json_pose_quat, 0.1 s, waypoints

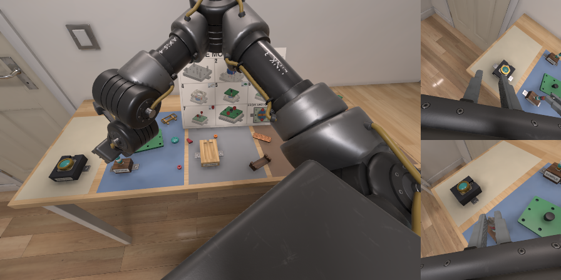R 534 23 117, 65 37 -66, 50 -87 0, 14. L 523 260 256, 69 0 -73, 0 -100 1, 30. Base. Head -35 48. Camera 114 -45 489, 54 -39 -75, -58 -82 0
{"right": {"position": [0.534, 0.023, 0.117], "rotation": [0.106, -0.880, -0.234, -0.400], "gripper": 0.014}, "left": {"position": [0.523, 0.260, 0.256], "rotation": [0.003, 0.930, 0.001, 0.369], "gripper": 0.030}, "base": [0.000, 0.000, 0.000], "head": [-0.618, 0.844]}

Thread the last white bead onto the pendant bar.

{"right": {"position": [0.534, 0.023, 0.115], "rotation": [0.107, -0.880, -0.233, -0.401], "gripper": 0.029}, "left": {"position": [0.522, 0.260, 0.257]}, "base": [0.000, 0.000, -0.001], "head": [-0.615, 0.844]}
